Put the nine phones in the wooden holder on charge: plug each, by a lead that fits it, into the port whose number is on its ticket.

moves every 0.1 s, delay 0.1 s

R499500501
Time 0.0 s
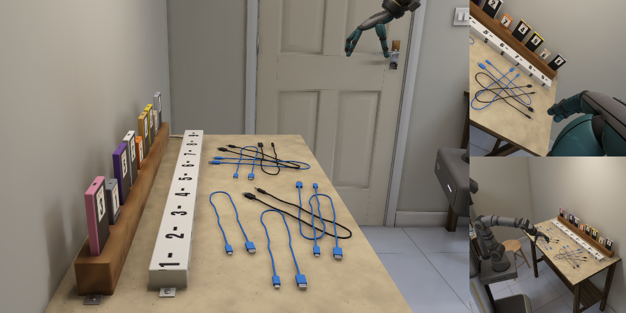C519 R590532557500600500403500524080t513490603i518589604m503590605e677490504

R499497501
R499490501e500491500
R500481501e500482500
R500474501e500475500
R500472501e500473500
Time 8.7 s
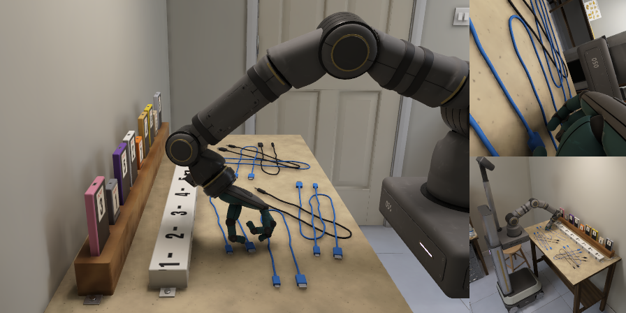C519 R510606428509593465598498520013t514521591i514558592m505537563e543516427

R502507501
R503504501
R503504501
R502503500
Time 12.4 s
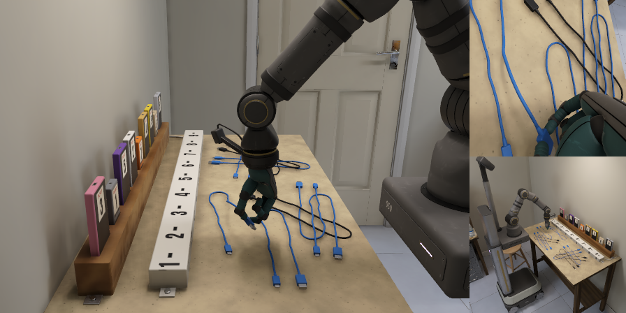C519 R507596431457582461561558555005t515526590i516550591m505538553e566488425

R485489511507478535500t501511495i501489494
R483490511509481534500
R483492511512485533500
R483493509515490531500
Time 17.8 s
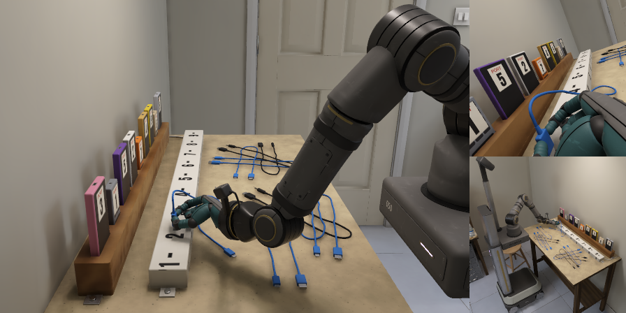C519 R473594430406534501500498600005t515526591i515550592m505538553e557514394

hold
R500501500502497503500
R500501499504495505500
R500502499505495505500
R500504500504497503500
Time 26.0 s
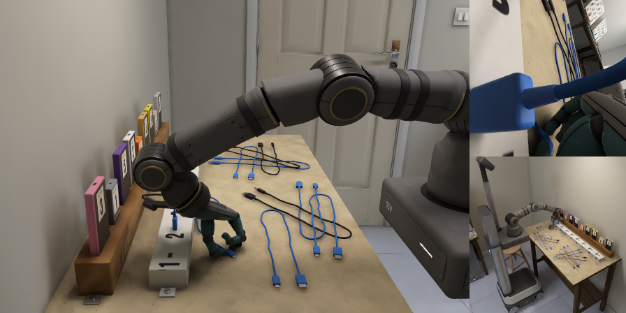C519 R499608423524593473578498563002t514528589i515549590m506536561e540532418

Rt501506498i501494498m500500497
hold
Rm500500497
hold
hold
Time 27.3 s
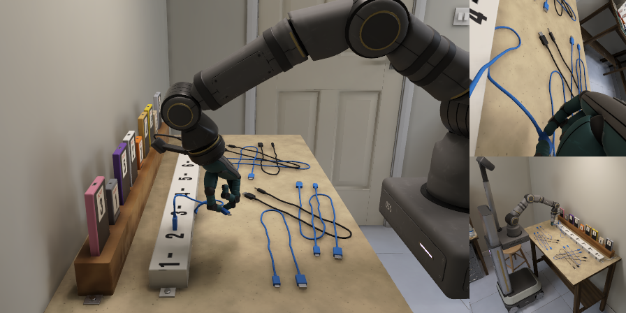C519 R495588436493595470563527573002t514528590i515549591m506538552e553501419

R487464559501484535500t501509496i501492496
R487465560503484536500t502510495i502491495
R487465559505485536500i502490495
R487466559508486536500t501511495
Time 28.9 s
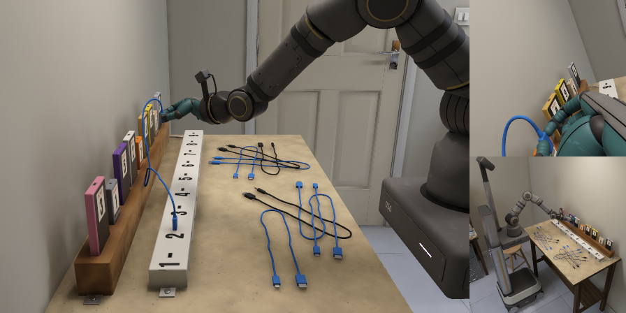C519 R460559483406534495495501600002t514529590i515548592m506538552e557496425

Rt502504498i501495497
hold
hold
hold
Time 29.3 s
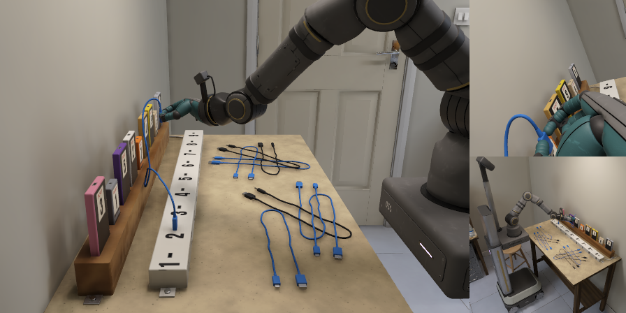C519 R460560482406533496496500600002t515528590i516548592m506538552e556497424

hold
R491501495501501501500
R482501489501502502500
R474501485502502503500
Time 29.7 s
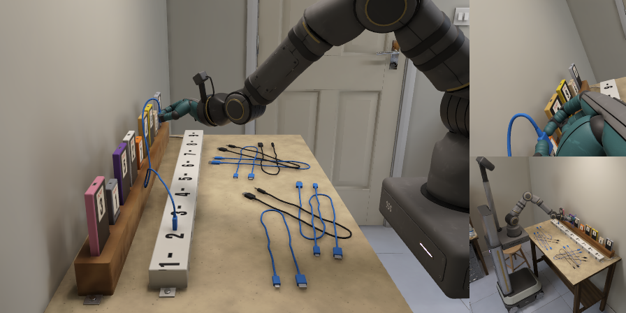C519 R458560481405532497497500600002t515528590i516548592m506538552e555499422

R472501483502502503500
R472501483502503503500
R473501484502503503500
R478504488e489523486
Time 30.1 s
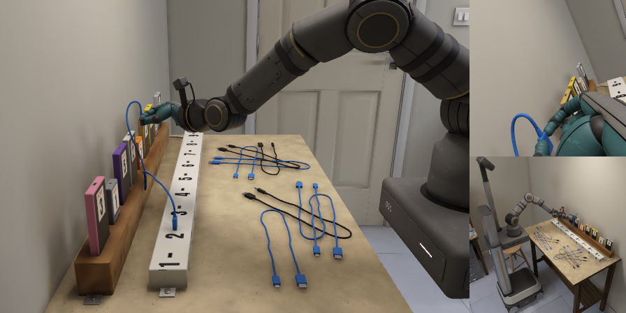C519 R449560476404529500499498600002t515528590i516548592m506538552e551505418

R483506493
hold
R496503499
R499501500
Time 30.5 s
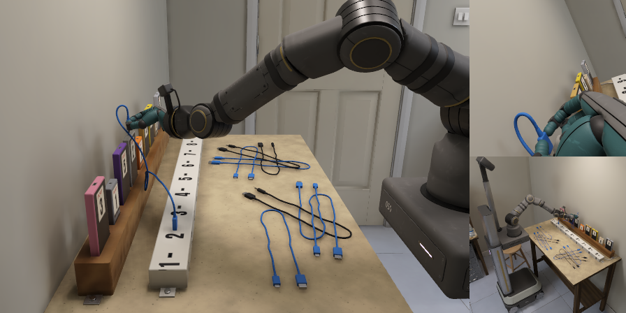C519 R444562474404528502501497600002t515528590i516548592m506538552e548511415

hold
hold
R500499501500499500500
R500499502
R500500502501499500500
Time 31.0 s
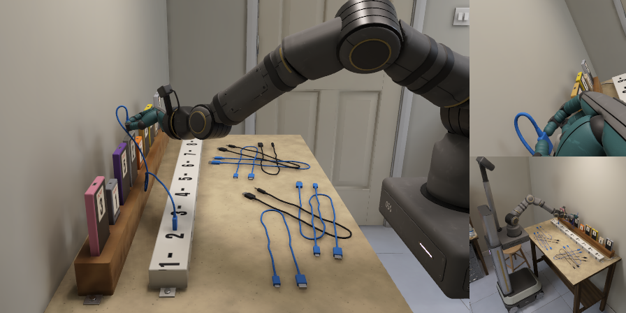C519 R444562474404528501500497600002t515528590i516548592m506538552e548512414

R500502502
R500504501500499500500t499505498
R500504501
R500504501500500500500
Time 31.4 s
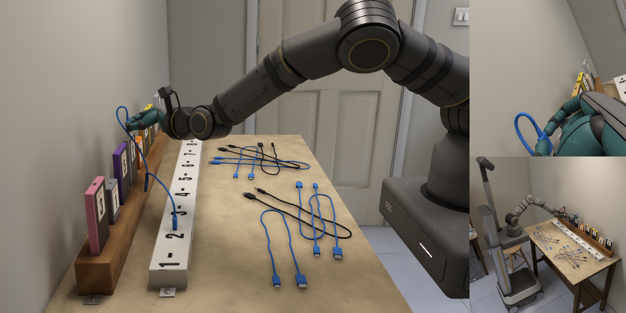C519 R444562474404528500499496600002t515528590i516548592m506538552e548512415

R499503500501500500500
R499503500t500506498i501494497
R499503500t500507497
Rt500508497i501492496
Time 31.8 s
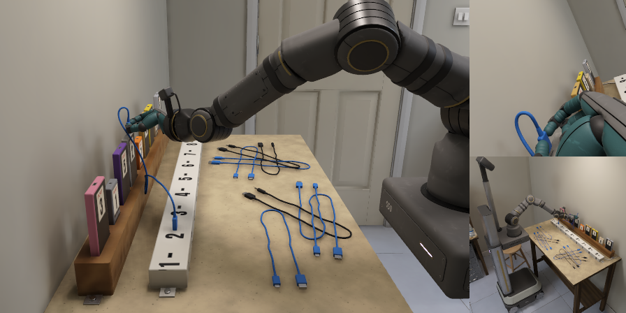C519 R444563474404527500499496600002t515528590i516548591m506538552e547512415

Rt500509496i501491495
Rt500510496i502490495
Rt500511495i502490494
hold
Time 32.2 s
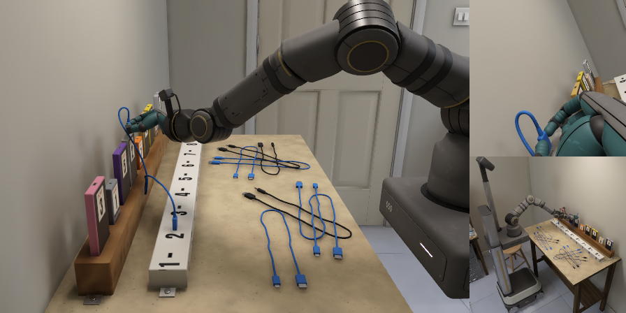C519 R444563474404527501499495600002t515528590i515548591m506538552e547512415

hold
Rt501517491i503485490m500500501
Rt502522487i504481486
Rt502522486i504480485
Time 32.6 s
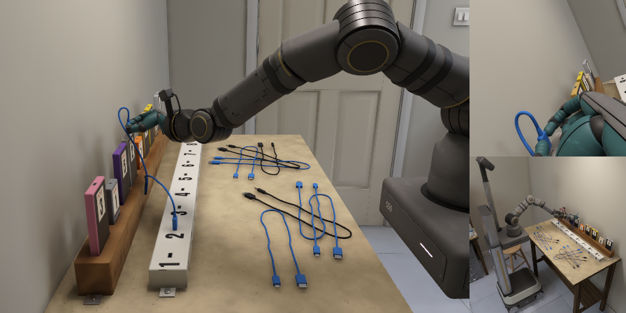C519 R444563474404527500499495600002t515528590i516548591m506538553e547512415

hold
Rt502522486i504480484m500500499
hold
hold
R498501500500500497500
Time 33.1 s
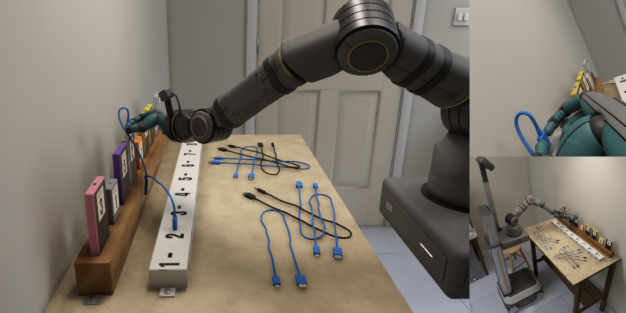C519 R444563474404527500499495600002t515528591i516548592m506538553e547512415

R498501500499500494500
hold
R498502500
R499503500
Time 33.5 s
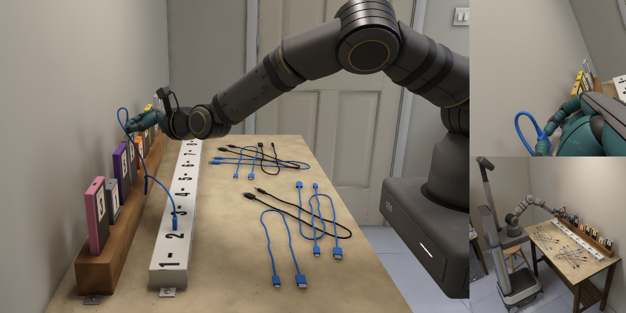C519 R444563474405531500499496600002t515528591i516548592m506538552e548512415

hold
hold
R499500500
R499497500
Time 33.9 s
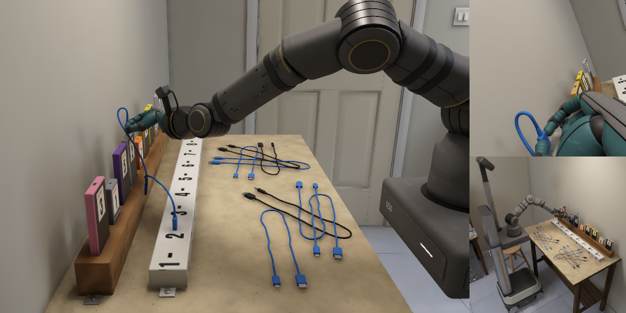C519 R444563474405532500499496600002t515528591i516548592m506538552e548512415

R499497500498500499500
hold
R499500500498500500500t502519489i503483488
R499502500t502515492i503486491m500501499
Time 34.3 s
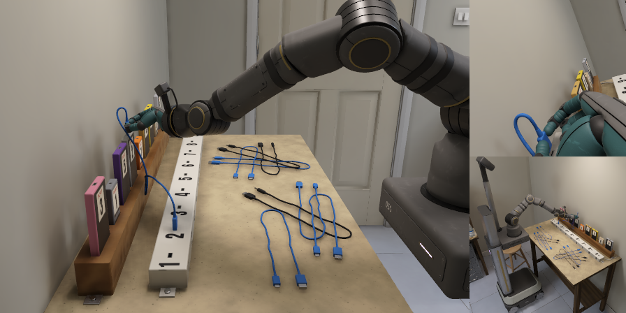C519 R444563474406533500499498600002t514528591i516548592m506538552e548511415

R500504500t502511495i502489494
R500505500i502489493
Rt502513493i503487492m500500501
Rt502516491i503485490
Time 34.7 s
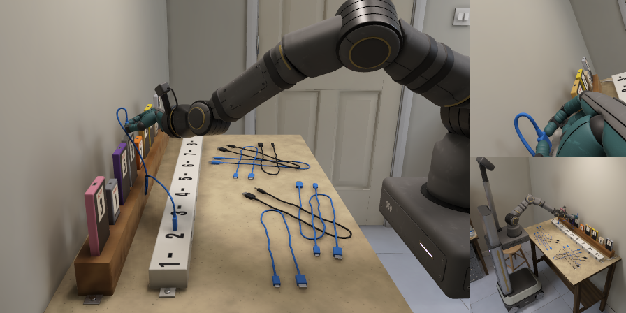C519 R444563474405532500499498600003t514528591i515548592m506538552e548511415

Rt502518490i504484489
Rt502520488i504482487
Rt503521487i505480485
Rt503522486i505480484
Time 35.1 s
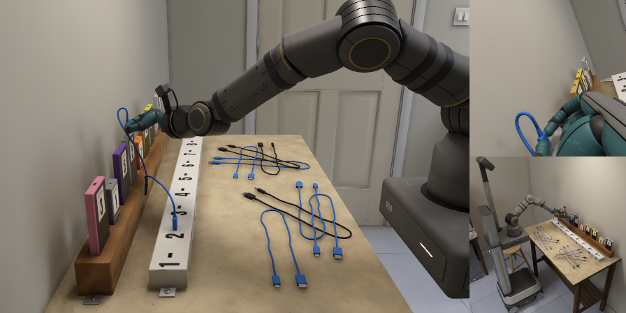C519 R444563474405532500499498600002t514528591i515548592m506538553e548511415

hold
R499504500500501499500
R499505500501501499500
R499506500502501499500
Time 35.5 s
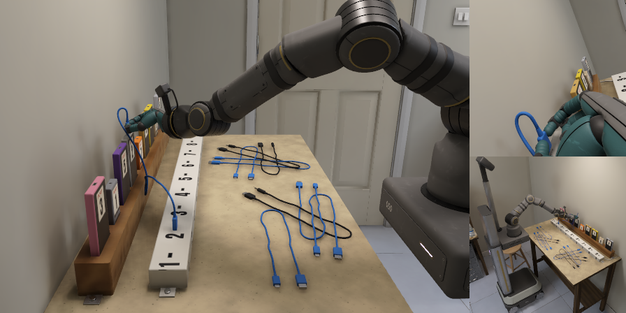C519 R444563474405532500500498600002t514528591i515548592m506538553e548512415

R499507500502500499500
R499508499502500499500
hold
hold
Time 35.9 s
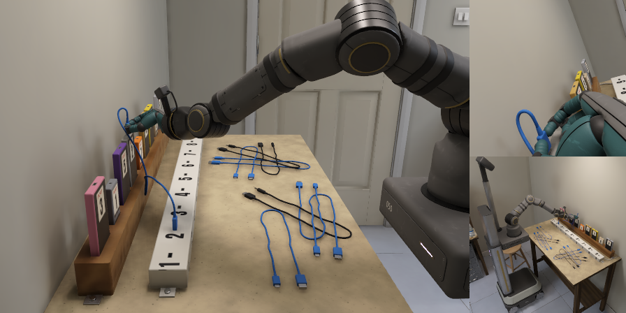C519 R444564474405533502500495600002t516528591i516548592m506538553e547513414

hold
R498508500500499498500
R498508500501499497500
hold
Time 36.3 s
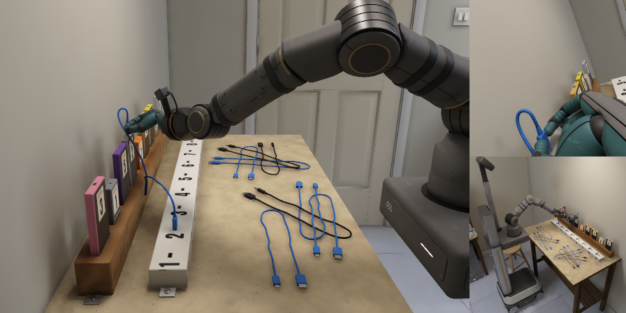C519 R444564474406533501500494600002t516528591i516548592m506538553e547513414

R498508499500500496500
R498508499500500497500t502523485i505479485
R498509499
hold
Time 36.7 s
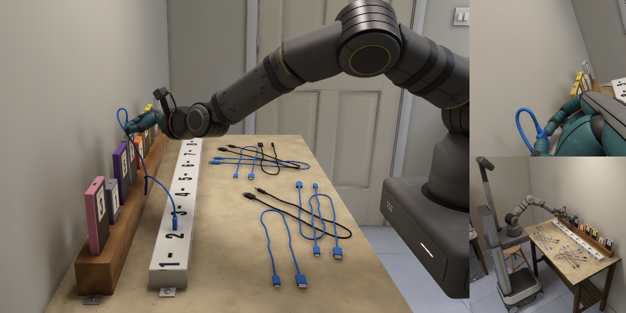C519 R444564474407536502499494600002t518529591i515548592m506538553e547513414

hold
hold
R498503500497500499500
R498500500495500499500t499517490i504484489m500499502
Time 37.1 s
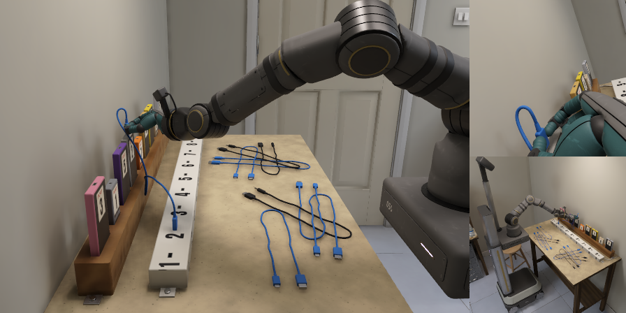C519 R444565474407536502499494600002t519529591i515549592m506538553e547513414

R498498500494500499500t497506496i501495496m500500505
R499496500494500500500t496497499i500504499m500499508
R498497501496499502500t496496500i499505500m500500505
R498499502499497504500t497496500i499505500
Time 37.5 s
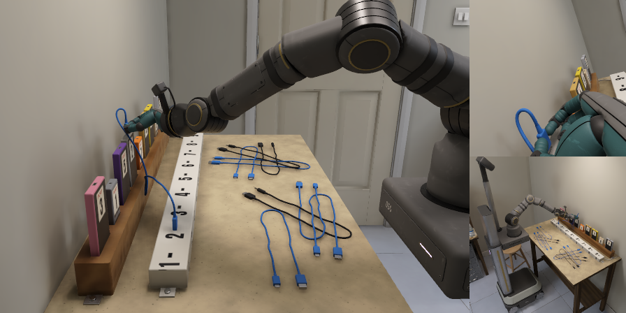C519 R443564474407536499499500600004t515527590i515552591m506537559e548511415

R498500502500496504500m500500502
R498500501500497503500t500499500i500501500
R499499500m500499502
Ri500499500
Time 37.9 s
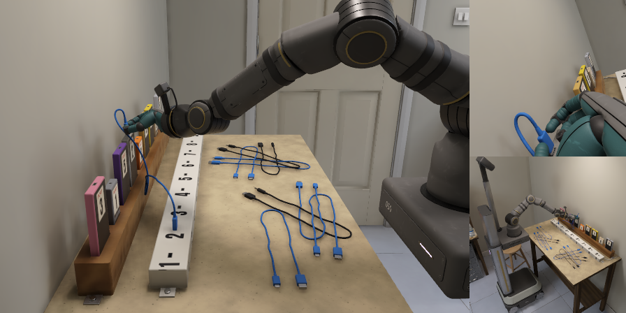C519 R442564474406533496496500600008t514525590i515554592m506537561e548510418

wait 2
R499500501
R498501501
hold
R499500500
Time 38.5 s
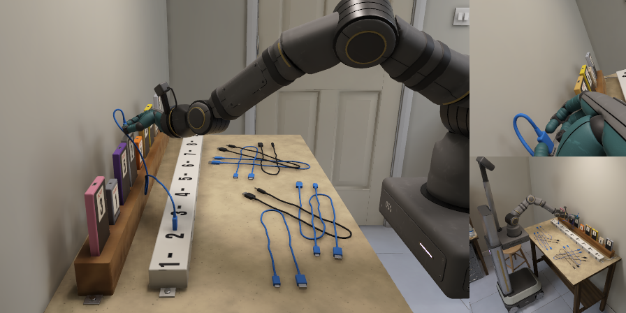C519 R442564474406533496495500600007t514525590i515554592m506536562e548510419

Rt500501500
hold
hold
Rt500502500i500497500
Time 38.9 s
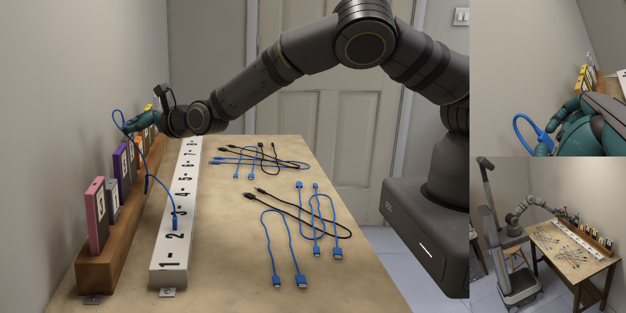C519 R442564474406533496495500600007t514525590i515554592m506536562e547511419

Rt500504500i500495500
hold
Ri500495500
Rt501502499i501496498
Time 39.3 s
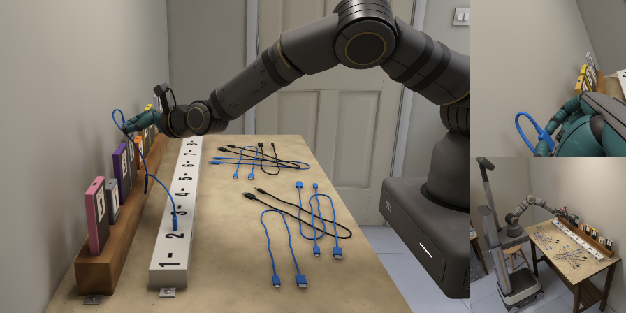C519 R442564474406533496495500600003t514528590i515550592m506536562e547511419

Rt502511494i503488493m500500498
Rt503519488i505481486m500500497
Rt503521486i505480485
Rm500500497
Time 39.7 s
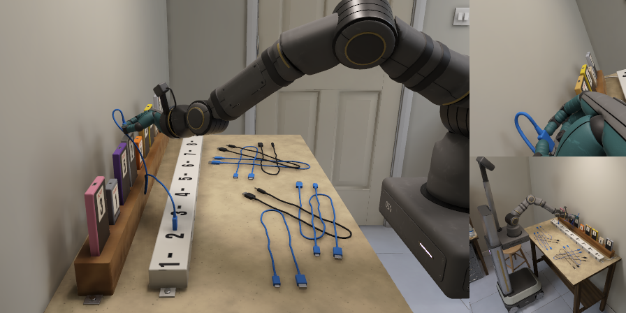C519 R442564474406533496495500600001t515528590i515549592m506536560e547511419

Rt503522486i505479485
Ri505479484m500500497
Rt503522485i505478484
hold
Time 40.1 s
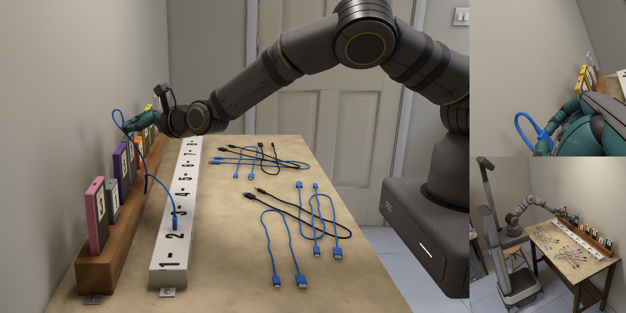C519 R442564474406533496495500600001t515529591i515549592m506537557e547511419

Ri505478483m500500498
hold
Rt503521486i505480485
Rt501512493i502489492m500500503
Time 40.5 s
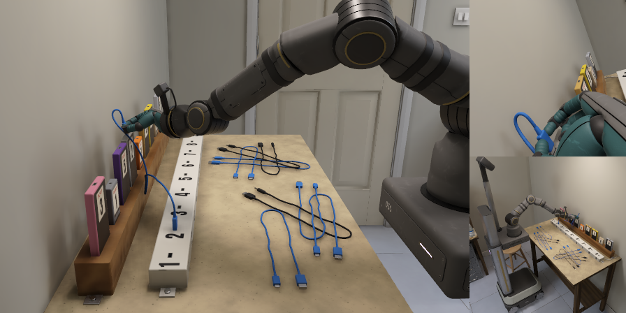C519 R442564474406533496495500600001t515529591i515548592m506537555e547510419

Rt500501498i500500498m500500505
Rt499497499i499505499m499501506
Rt499496500i497506500m499500505
R500500501i498505500
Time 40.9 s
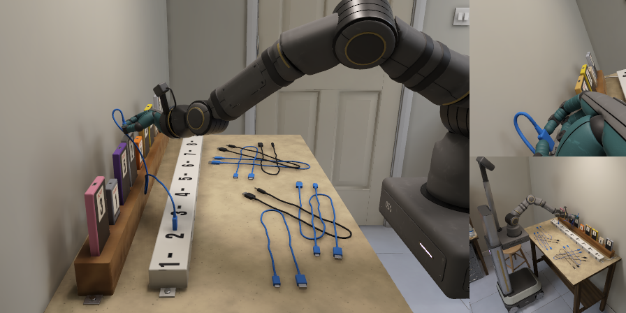C519 R442564474406533496495500600004t515527590i516551591m505537560e547511418

Ri499502500
hold
R499500501500500499500i500499500
R499499501500500497500
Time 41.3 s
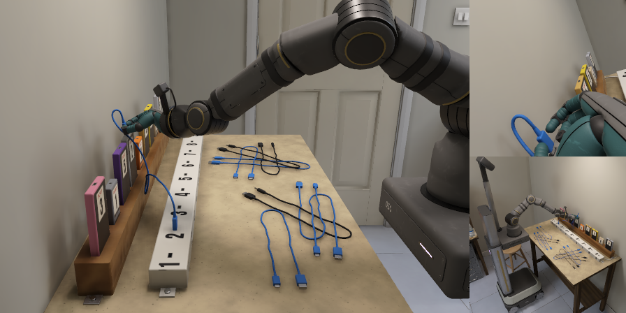C519 R442564474406533496495500600008t514525590i515555592m505536562e547511419

R498499501500500495500t500501500
R497499500500500493500t501501500
R497499500500500494500
hold
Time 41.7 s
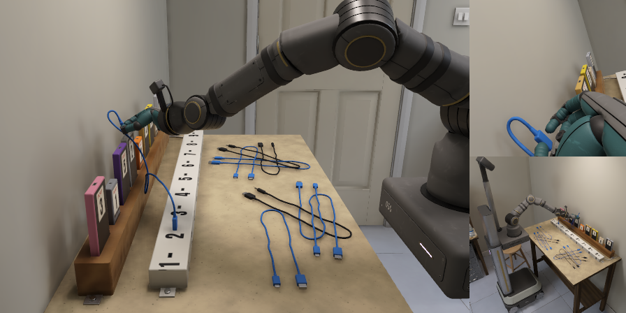C519 R441564474408539496496501600007t515525590i515554592m505536562e547511417

hold
hold
hold
hold
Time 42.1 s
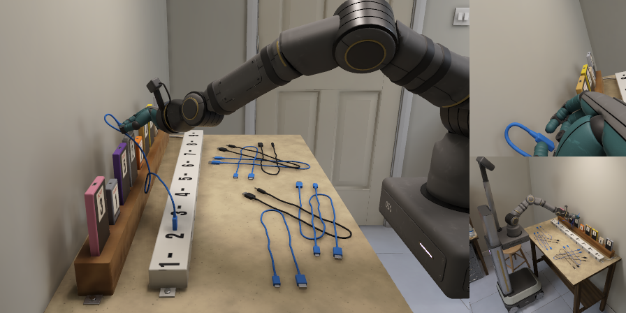C519 R441564474408540496496501600007t515526590i515554592m505536562e547512416

hold
hold
hold
hold
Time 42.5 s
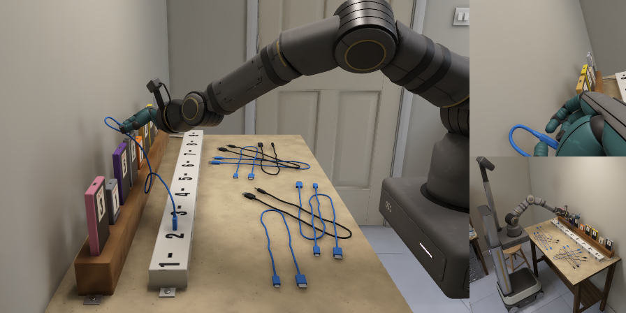C519 R441564474408540496496501600007t515526590i515554592m505536562e547512416

hold
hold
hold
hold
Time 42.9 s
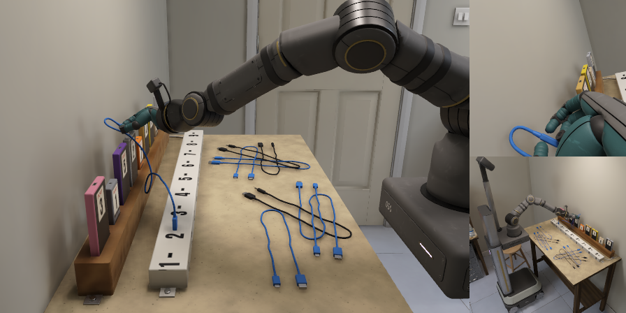C519 R441564474408540496496501600007t515526590i515554592m505536562e547512416

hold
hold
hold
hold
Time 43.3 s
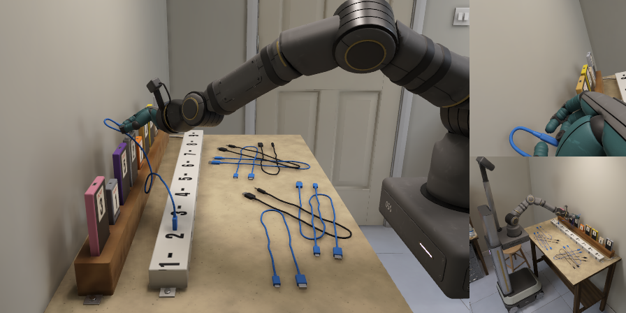C519 R441564474408540496496501600007t515526590i515554592m505536562e547512416

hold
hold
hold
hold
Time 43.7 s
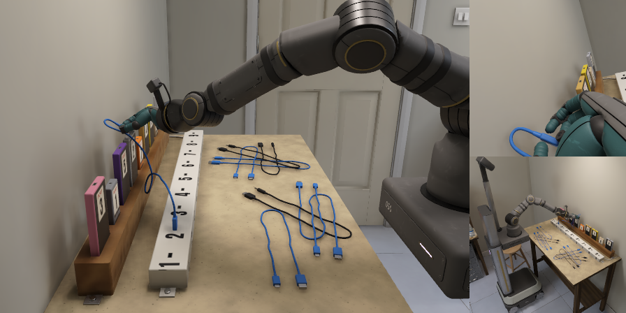C519 R441564474408540496496501600007t515526590i515554592m505536562e547512416

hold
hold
R509494499t500497500i500502500
R518488498500500499500
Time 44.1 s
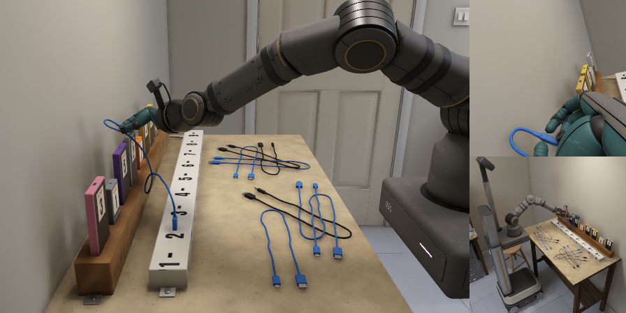C519 R441564474408540496496501600007t515526590i515554592m505536562e547512416

R524484493497496494500
R525483487493491487500
R521485480488485481500
R516488473486480477500
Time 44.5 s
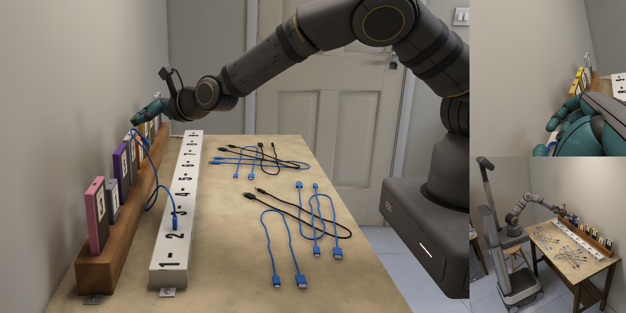C519 R448559471413547489490505599010t515523590i515556592m505536562e553502418

R510492467485477475500
R506493463486474475500
R504494460486472476500
R503495457487471478500
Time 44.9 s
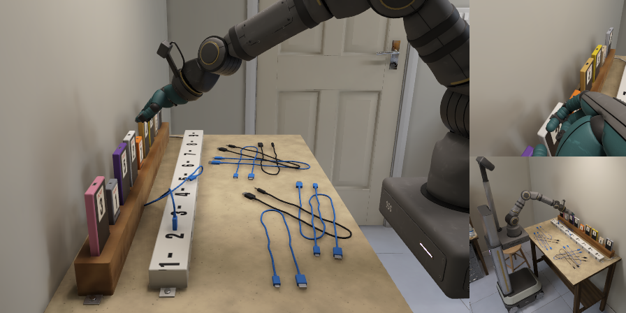C519 R453557457439566456467529590011t515523590i515556592m505536562e561493427

R502496452487470479500
R502497448488470479500
R502497443488470479500
R503497444490472480500
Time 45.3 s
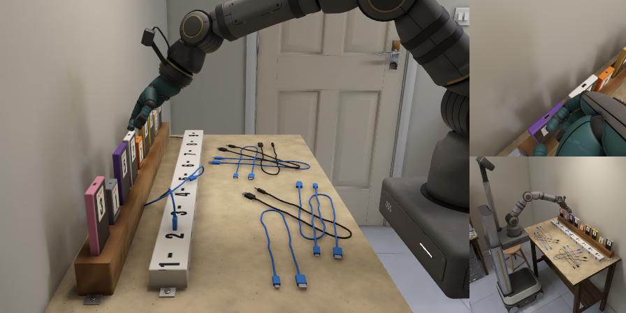C519 R455556442470569434451548573011t515523590i515556592m505536562e558495431

R503498459493480485500
R502499478496488492500
hold
hold
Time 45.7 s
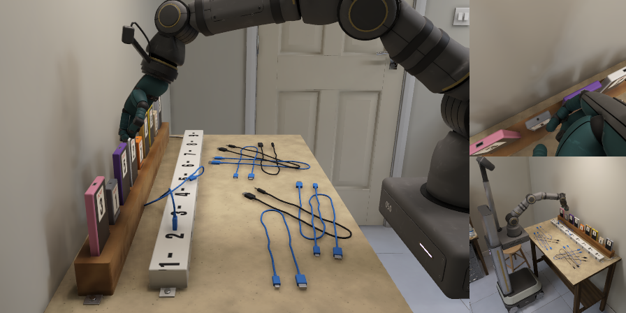C519 R457555429496567426445561558011t515523590i515556592m505536562e552502432

hold
hold
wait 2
B501493500
B502480500
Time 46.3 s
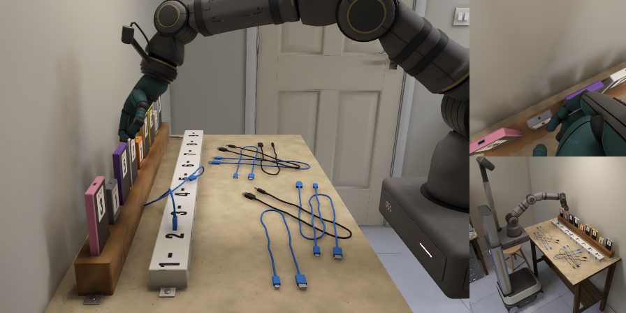C519 R457556428497567425445561557011t515523590i515556592m505536562e551502433

B503466500
B504454500
B505446500
B506441501
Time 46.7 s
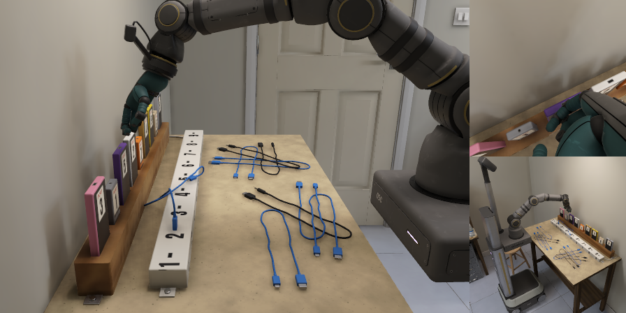C519 R455555441497567425445561557011t515523590i515556592m505536562e549503446

B506440501
B505442500
B504448500
B504457500
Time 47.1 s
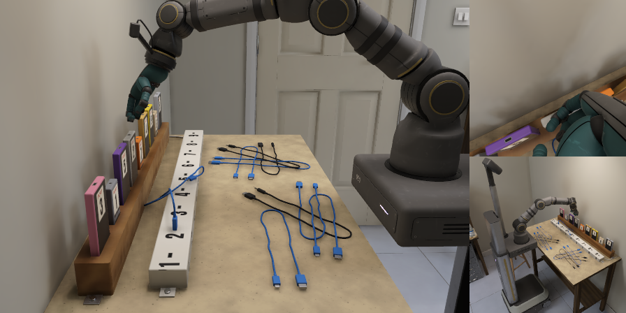C519 R451556467497566425445561557011t515523590i515556592m505536562e546502471

B503469500
B502483500
hold
hold
